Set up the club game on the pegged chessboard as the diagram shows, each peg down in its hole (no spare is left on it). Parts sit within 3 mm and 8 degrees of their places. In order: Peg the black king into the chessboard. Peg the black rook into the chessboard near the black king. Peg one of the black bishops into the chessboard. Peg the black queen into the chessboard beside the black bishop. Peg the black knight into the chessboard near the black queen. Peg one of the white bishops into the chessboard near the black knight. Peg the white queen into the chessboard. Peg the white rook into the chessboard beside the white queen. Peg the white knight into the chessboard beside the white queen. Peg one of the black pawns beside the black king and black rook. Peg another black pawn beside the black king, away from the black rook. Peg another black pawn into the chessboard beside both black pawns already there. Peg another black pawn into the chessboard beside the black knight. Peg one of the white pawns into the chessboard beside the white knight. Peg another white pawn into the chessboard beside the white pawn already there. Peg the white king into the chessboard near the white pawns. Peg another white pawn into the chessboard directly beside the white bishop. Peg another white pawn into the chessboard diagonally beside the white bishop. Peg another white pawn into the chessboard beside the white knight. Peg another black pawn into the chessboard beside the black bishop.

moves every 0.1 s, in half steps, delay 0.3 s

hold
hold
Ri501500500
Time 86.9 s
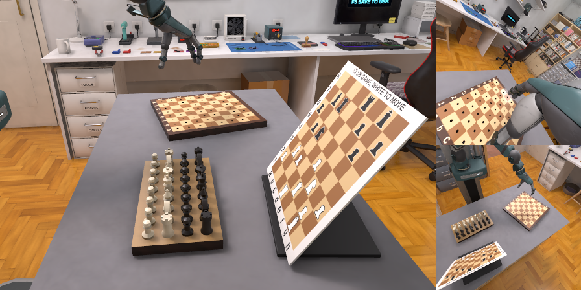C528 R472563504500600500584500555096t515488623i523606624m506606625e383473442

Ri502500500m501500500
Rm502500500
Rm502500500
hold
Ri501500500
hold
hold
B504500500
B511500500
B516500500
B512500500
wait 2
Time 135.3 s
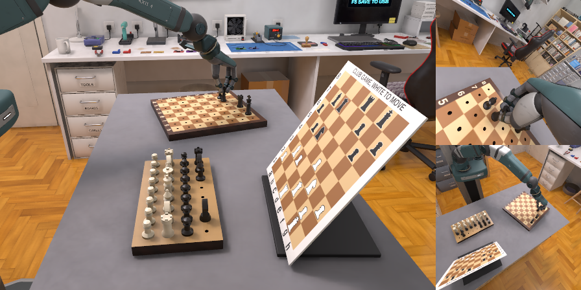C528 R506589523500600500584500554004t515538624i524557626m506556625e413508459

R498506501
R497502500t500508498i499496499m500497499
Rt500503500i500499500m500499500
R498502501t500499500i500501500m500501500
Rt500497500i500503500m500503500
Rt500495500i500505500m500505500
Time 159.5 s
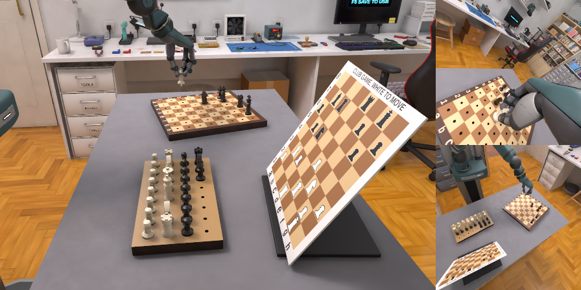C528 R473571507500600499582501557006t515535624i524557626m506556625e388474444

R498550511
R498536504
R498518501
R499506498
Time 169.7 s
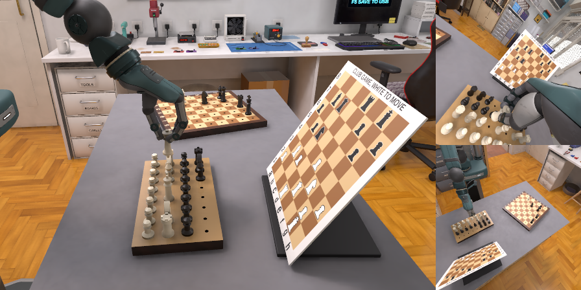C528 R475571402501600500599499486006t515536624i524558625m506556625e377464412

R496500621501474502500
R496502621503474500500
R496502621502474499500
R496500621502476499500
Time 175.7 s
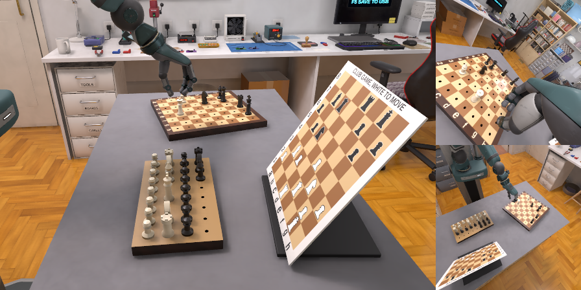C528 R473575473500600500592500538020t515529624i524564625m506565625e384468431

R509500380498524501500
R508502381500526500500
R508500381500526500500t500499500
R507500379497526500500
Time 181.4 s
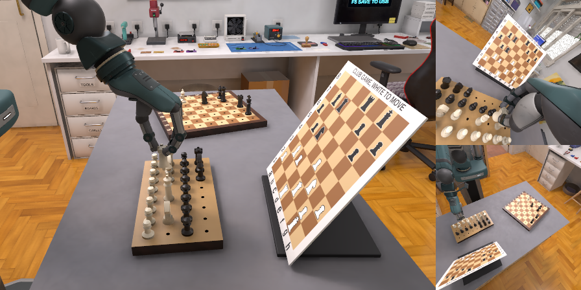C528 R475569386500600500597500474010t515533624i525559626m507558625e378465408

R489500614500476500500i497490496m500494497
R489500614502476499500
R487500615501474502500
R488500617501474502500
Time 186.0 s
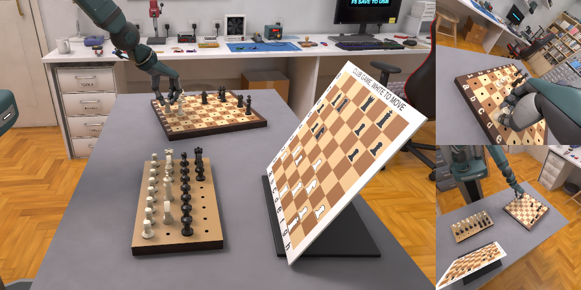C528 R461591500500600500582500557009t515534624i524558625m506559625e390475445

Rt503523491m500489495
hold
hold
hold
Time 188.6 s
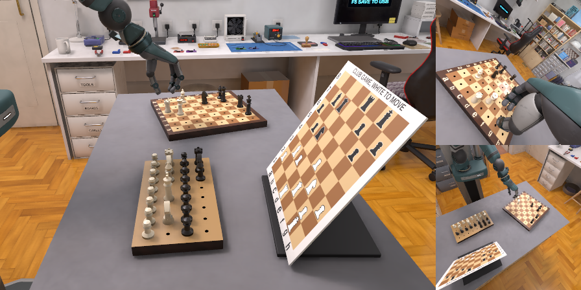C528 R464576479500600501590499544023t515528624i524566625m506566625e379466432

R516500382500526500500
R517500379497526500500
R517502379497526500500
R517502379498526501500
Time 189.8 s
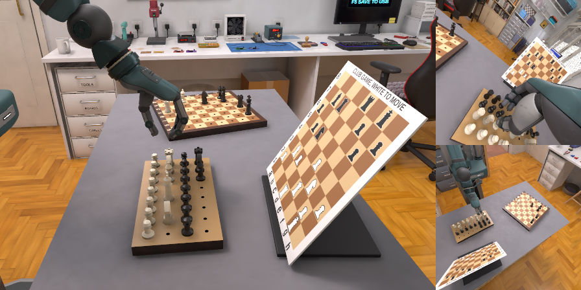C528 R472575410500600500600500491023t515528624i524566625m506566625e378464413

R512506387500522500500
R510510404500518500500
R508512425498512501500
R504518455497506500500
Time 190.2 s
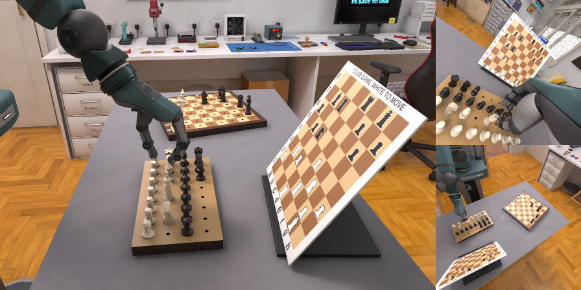C528 R475575386500600500596500474023t515528624i524566625m506566625e382466407

R501522477499504498500
R499516491
hold
hold
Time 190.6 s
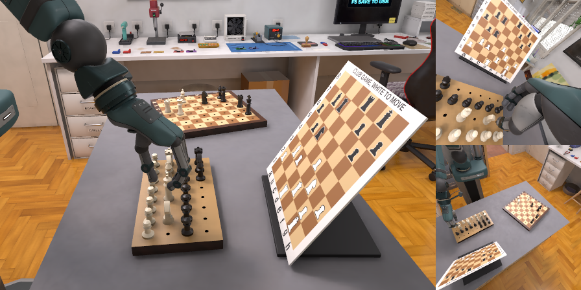C528 R477578368500600500593500463023t515528624i524566625m506566625e386469401

hold
R501516502
R501532502
R501542502
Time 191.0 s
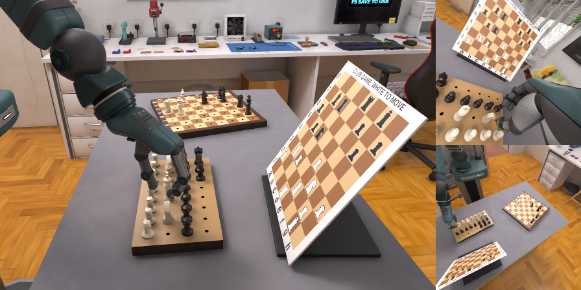C528 R477580367500600500592500462023t515528624i524566625m506566625e387470400

R500540500
R498532501
R500524500
R500514500
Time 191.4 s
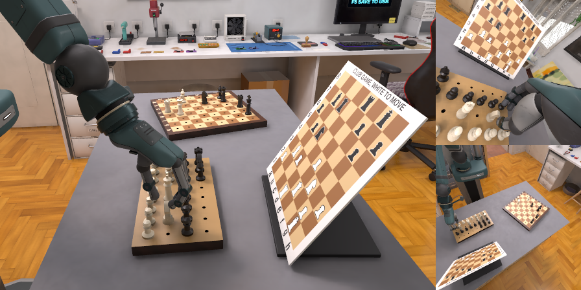C528 R477587368500600500592500462023t515528624i524566625m506566625e390472399

hold
hold
Rt500504500i500495500m500495500
hold
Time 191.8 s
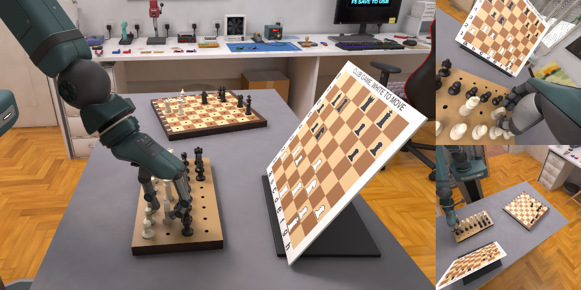C528 R477591368500600500592500462023t515528624i524566625m506566625e393474398

Rt500504500i500494500m500495500
Rt500503500i500494500m500495500
Rt500503500i500494500m500495500
Rt500503500i500494500m500495500
Rt500503501i500494500m500495500
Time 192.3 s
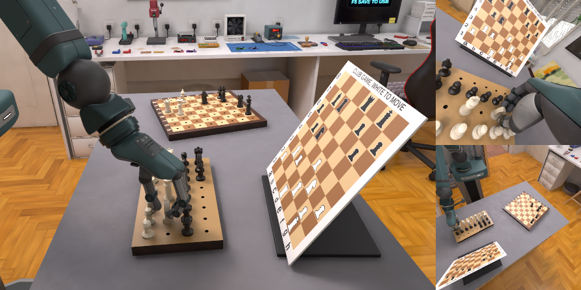C528 R477591368500600500592500462015t515532624i524561626m506561625e393474398

Rt500499500i499499499m500495500
Rt500501500i499497499m500499500
Rt500507497i499495498m500498498
Rt501513496i499493498m500497498
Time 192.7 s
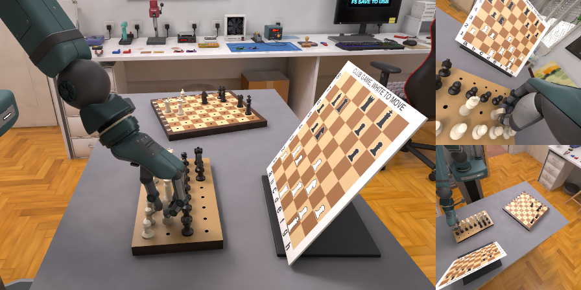C528 R477591368500600500592500462006t515534625i525555626m506555625e393474398

hold
Ri498493498
Ri497492497
Ri497491497m499497499
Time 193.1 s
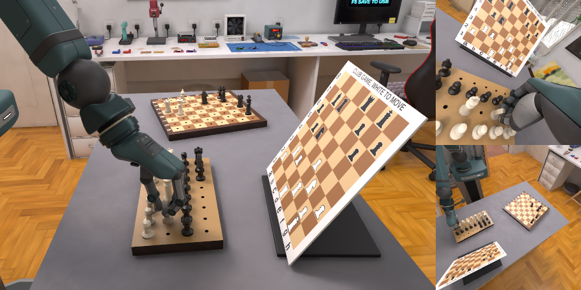C528 R477591368500600500592500462003t515535624i525554626m507553624e393474398

hold
hold
R500488500
R500476500
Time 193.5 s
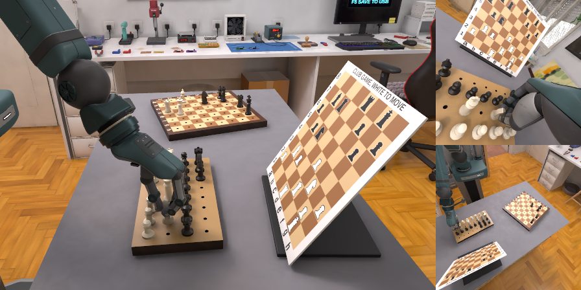C528 R477591368500600500592500462002t515536624i524554626m506552624e393474398

R500462500
R500450503500498500500t502510497m500499500
R501434519500496500500
R502426540500492500500
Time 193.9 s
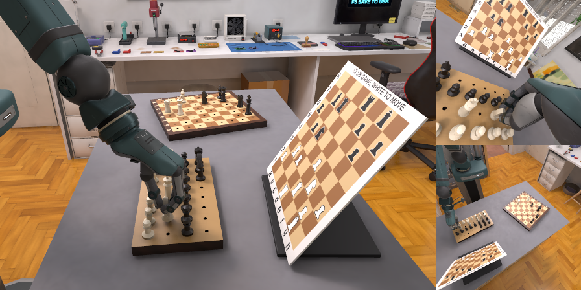C528 R477589368500600500592500462001t515536624i524554626m506551624e392473398

R503440569501486502500
R505462595501480502500
R507480609500478500500t503511497i498490496
R508488613500476500500t503512496i498489496m500499499
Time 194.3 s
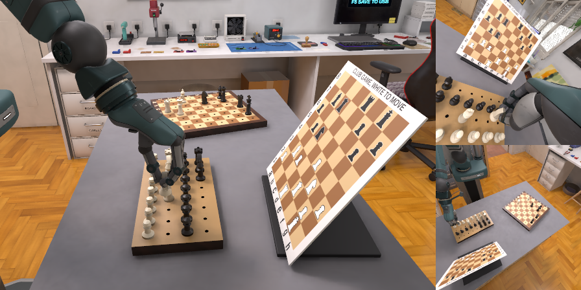C528 R477576372501600500594499465001t514536624i524554626m506551624e385468403

R506496614500476500500t503514496m500498499
R507498616501476502500t503515495i496489495m500497498
R507500616503476500500t503514495i496488495
R507502616502476499500t504513495m500498499
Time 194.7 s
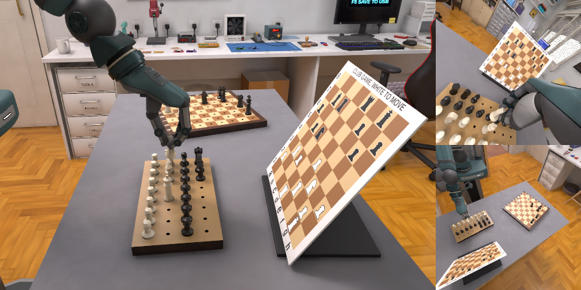C528 R478570392500600500598500480001t514537624i525554626m506551624e380465410

R505502617502476499500
R505500617501476502500
R505500617501476502500
R505500617502478499500
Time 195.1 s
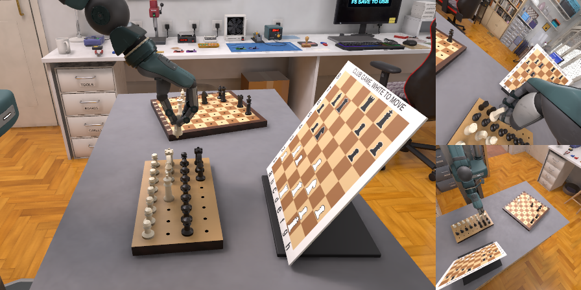C528 R480570416500600500600500497000t514538624i525554626m506550624e380465415

R505500617502478499500
R505500617502478499500
R504502615500478500500
R504506615500478500500
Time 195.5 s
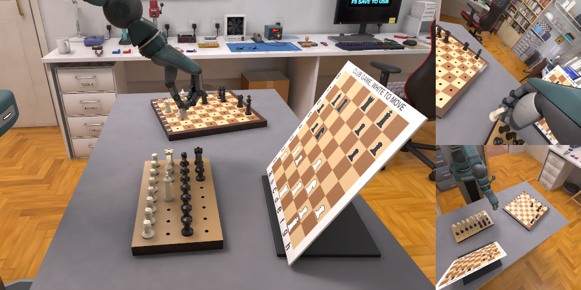C528 R481570436500600499599501513000t515538623i525554626m506551624e382466421

R504510615502480499500i495487495m500499500
R505518613502482499500
R503534604500484500500
R501548590500486500500
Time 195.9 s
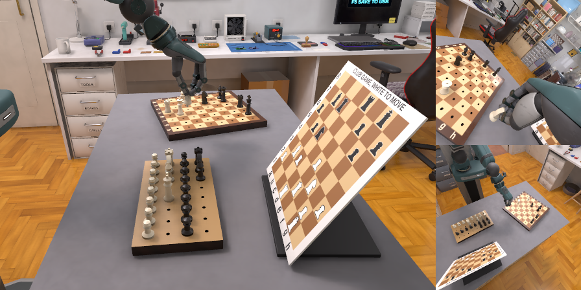C528 R483570463500600499595500531000t515538623i525554626m506551624e387469429

R501556563502490499500
R500556534
R499546513502498499500t504511497m500502501
R500532503t504508498i498487495m500503502
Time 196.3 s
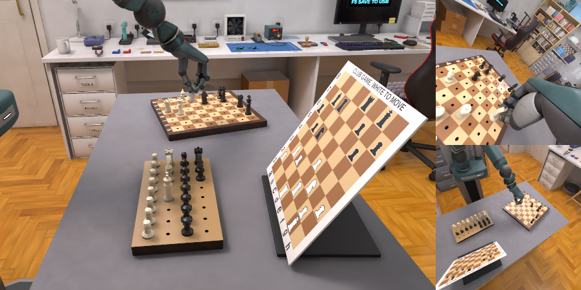C528 R484577484499600500590501543000t515538623i524555627m506550624e393475438

R497516500500500500500
Rt504509497
R500500500m500500499
hold
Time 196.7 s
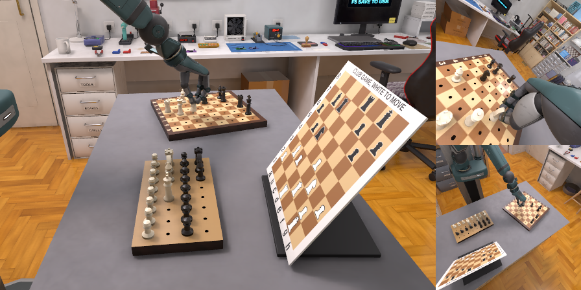C528 R484587489500600500589500545001t515537624i524555626m506551624e398479441

hold
R503500498
R505500496
R505502496
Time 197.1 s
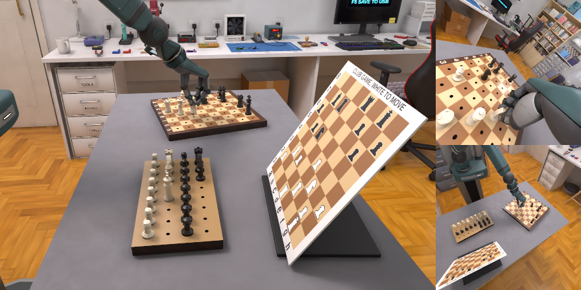C528 R484587489500600500589500545001t515537624i525554626m506552624e398480442

R503504498
R502506499
R499508498
R499510498
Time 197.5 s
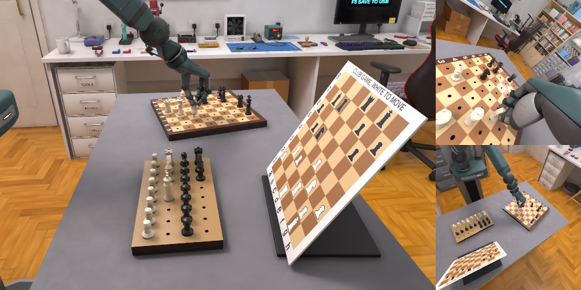C528 R485588488500600500590500545001t515537624i525554626m506552624e399480442

R500510500i496489496m500497499
hold
Rt504511496i496488495
Rt505513496i497487495m500498499
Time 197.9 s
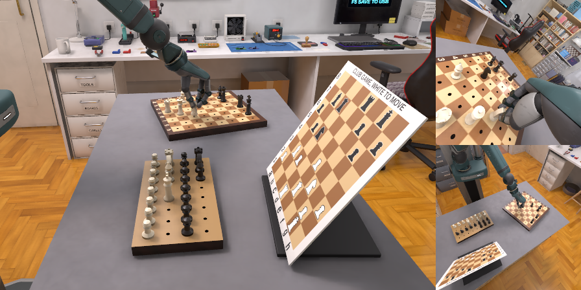C528 R485589488500600500590500545001t515537624i525554626m506552624e400481442

Rt505515495i497486494m500497498
hold
R499506498m500498499
Rm500499500
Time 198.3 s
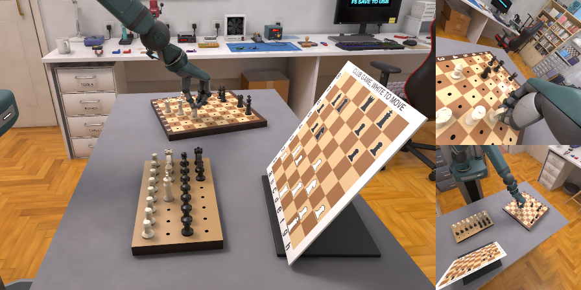C528 R485590488500600500590500545001t515537624i524554626m506550624e400481442

R500506500
hold
hold
hold
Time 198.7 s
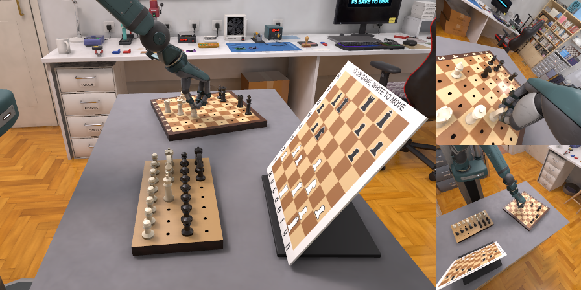C528 R485590488500600500590500545000t515537624i526553626m506549623e400481442

R497506500t505518493i494485493m500498499
R493510500i494484493
R493510500
R496510501
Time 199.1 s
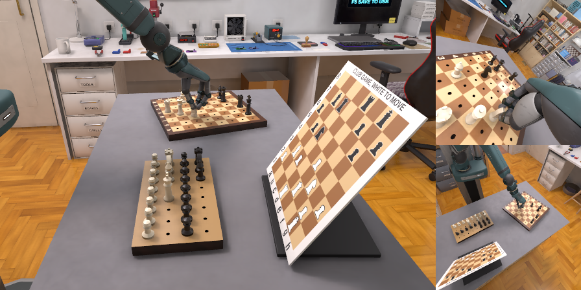C528 R485590488500600500590500545000t515537624i526553626m506549623e400481442

Rt505518493i492484493
hold
hold
R498506501t506518493i494483492m500502501
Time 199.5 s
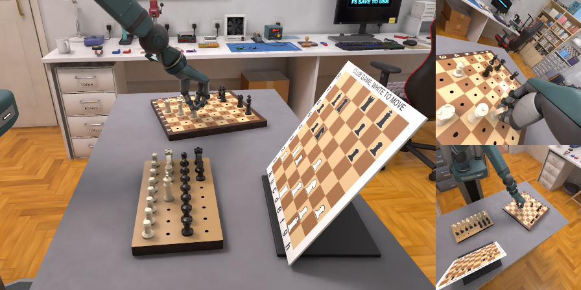C528 R484591488500600500590499545000t516538624i528552626m506547622e400481442

R498504501t505514496i496487495
R500502500t501505499i500495498m500501501
Rt499499500i502499500m500502501
Rt500496500i501502500m500504501
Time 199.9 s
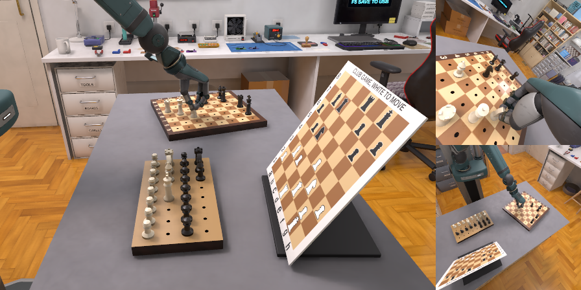C528 R484591488500600500589500545000t516538623i522556627m506546620e400481442

Rt500495500i500504500m501506501
Rt500488500i501512498m501516503
Rt500493500i499511498m501520504
Rt500497500i499506499m500514503
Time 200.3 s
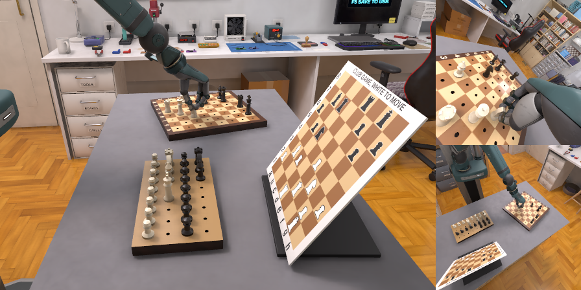C528 R484591488500600500589500545002t515535624i525557627m505547620e400481442

R500500500i499501500m500505502
Ri500498500
hold
R495496504
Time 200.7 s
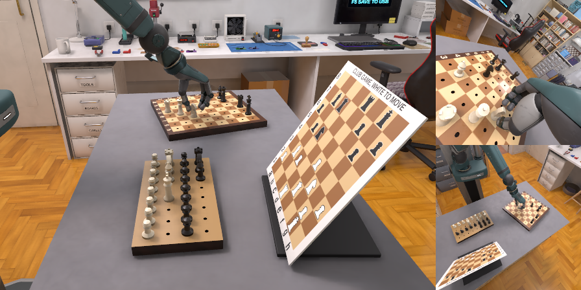C528 R484591488500600500589500545024t515528624i524567625m506566625e400481442

R492488506500498500500
R494474505
R498458497500500500500
R500446473500504500500
R500438446500510500500t500504500i500496500m500495500
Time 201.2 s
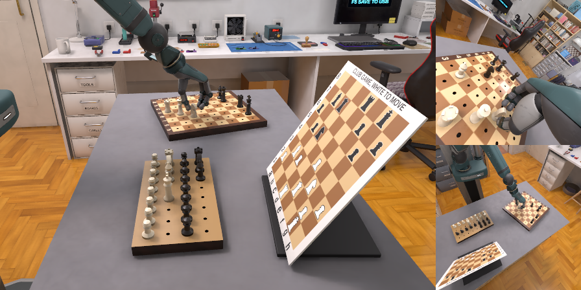C528 R483591489500600500589500545023t515528624i524566625m506566625e399481442

R501450416500516500500
R502468397500518500500i500496500
R504484386498520501500t500501500i499499500
R505492383498522501500t500507498i499496499m500496498
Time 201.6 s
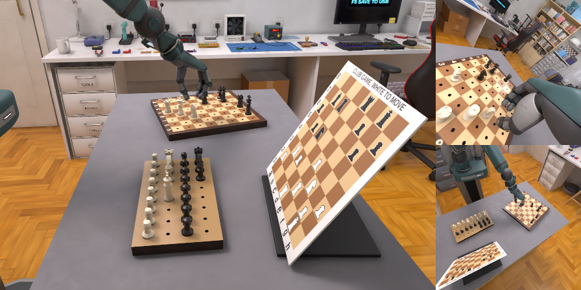C528 R483582486500600500590500543022t515528624i524565625m506566625e394475438

R505498380500522500500t500502500i500499500m500498500
R505500380500522500500t501508498i500496499m500496499
R505500380500524500500t500496501i500502501m500502501
R504500379498524501500t500497501i500501500
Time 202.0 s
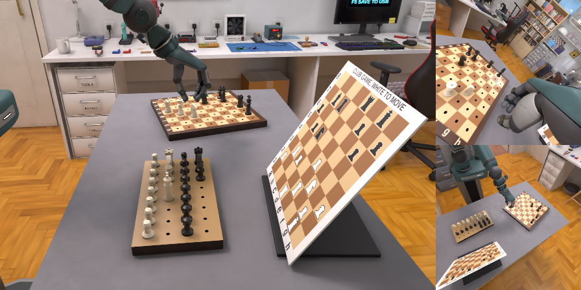C528 R483575461500600500596500529012t515533624i523561625m506560625e389470429

R504500379498524501500
R504500379498524501500
R504500379499524498500
R502500380499524498500
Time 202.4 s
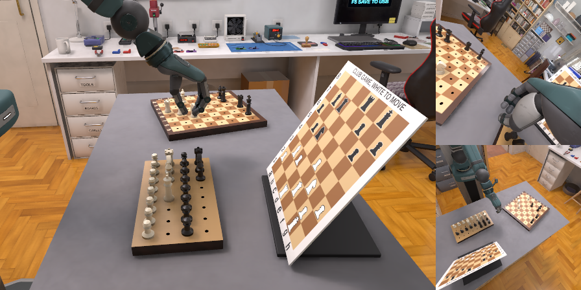C528 R484575437500600501599500512011t516534624i524560625m506560625e387468421

R502500380500524500500
R504502379498524501500
R504504379498522501500
R501506386498522501500
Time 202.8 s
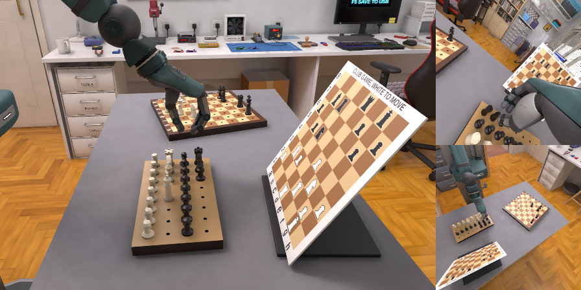C528 R484575416500600500600500496012t515533624i524560625m506561625e386467414

R500506404499518498500
R501510426499514498500
R500516453
R501522477
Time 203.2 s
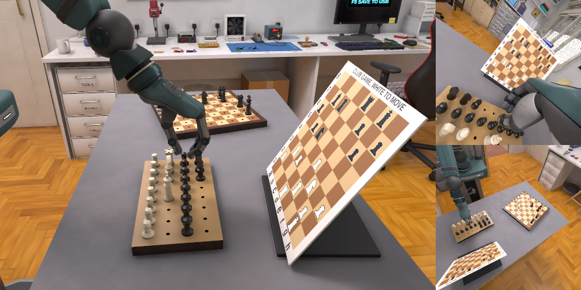C528 R485576391500600500598501479012t515533624i524560625m506561625e388469407

R499516491500502500500
hold
R499500498500500500500
hold
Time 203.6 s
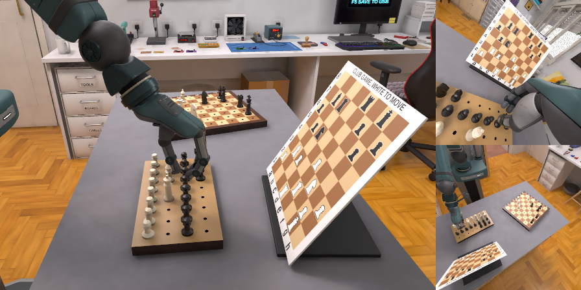C528 R485579378500600500596500471012t515533624i524560625m506561625e391471403

R500502500
R500512503
R500526503
R500540503
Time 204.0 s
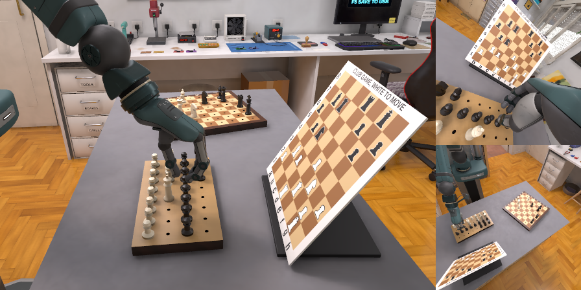C528 R485580378500600500595500470012t515533624i524560625m506561625e391471403

R501544502
R500538500
R500530500
R500524500
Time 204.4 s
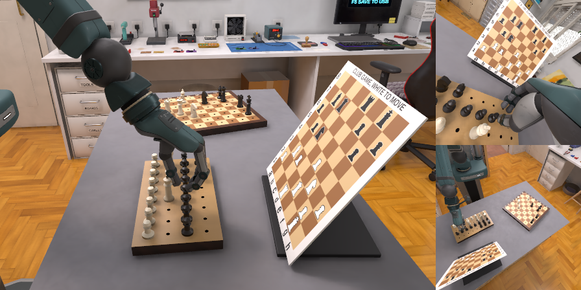C528 R485586378500600500595500470012t515533624i524560625m506561625e394473402

R500520500
hold
hold
hold
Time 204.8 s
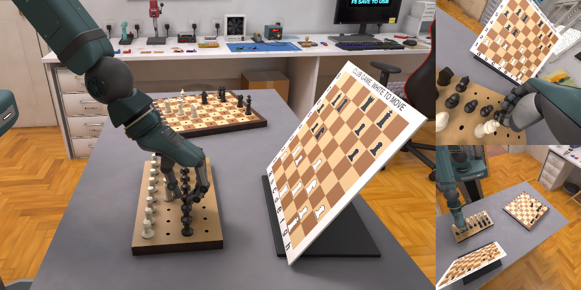C528 R485592378500600500595500470012t515533624i524560625m506561625e398476401

Rt500505500i500497500m500495500
hold
Ri500497500m500495500
Rt500501499i500501500m500499499
Rt500504499i500499500m500498499
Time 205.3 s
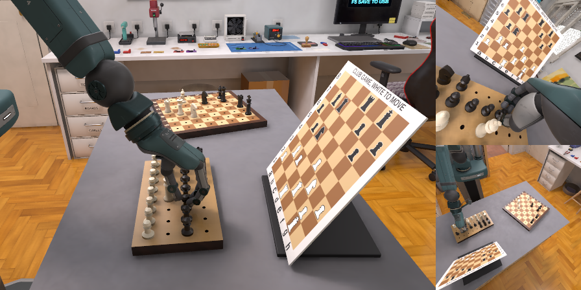C528 R485593378500600500595500470012t515533624i524560625m506560625e398477401

Rm500499499
Rm500498499
Rt500504499i499498499
hold
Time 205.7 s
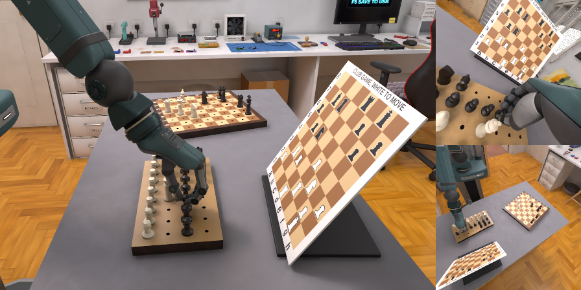C528 R485593378500600500595500470007t515535624i524559625m507557625e398477401

hold
R500490500
R500476500
R500462503
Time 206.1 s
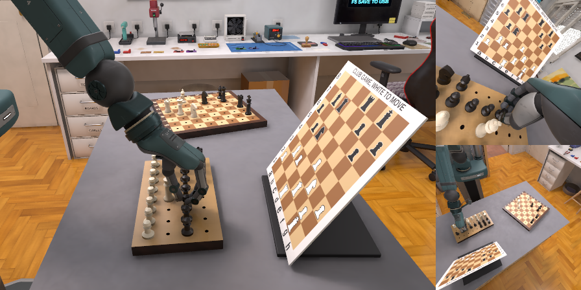C528 R485593378500600500595500470006t515536624i524558625m507557625e398477401

R503450510500498500500
R508438531500492500500
R513430555500488500500
R519440580500484500500
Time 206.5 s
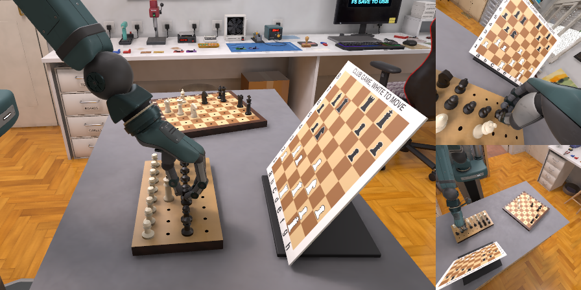C528 R485589378500600500595500470006t515536624i523558625m507557625e396475402

R523458597500480500500
R526478607500478500500
R525488610501478502500
R526494612501478502500
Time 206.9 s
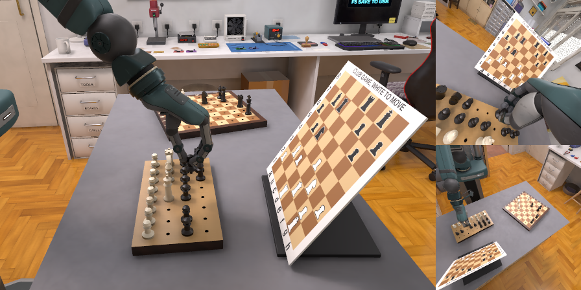C528 R487577386500600500597500476006t515536624i523558625m507557625e390470407

R526498612502480499500
R525500613502480499500
R526500614500478500500
R526500614500478500500
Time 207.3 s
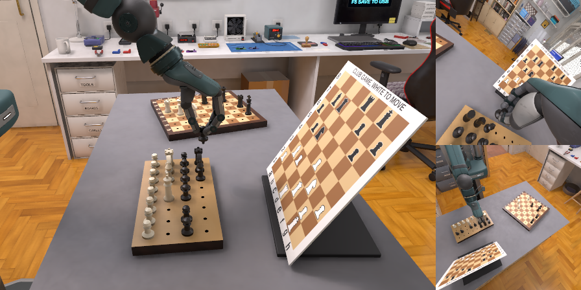C528 R493572411499600500600501494006t515536624i523558625m507557625e391470414

R525502613502480499500
R525500613502482499500
R525500613502482499500
R525500613500482500500
